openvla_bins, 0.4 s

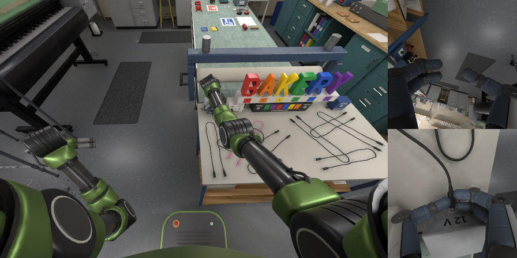R 116 -107 950, -14 56 81, -99 -4 -15, 5, tips 0 -11 128, 12 10 130, -12 11 130. L -482 73 663, 11 10 99, -98 20 9, 31, tips 0 25 130, 12 -24 131, -12 -24 131. Base. Head 0 55. Camera 750, 0 -57 -82

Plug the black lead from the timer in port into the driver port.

129 140 119 128 128 128 0 128 128 128 128 128 128 128 128 128 128 128 128 128 128 128 64 128 128 128 128 128 128 128 128 128 128 128 128 128 128
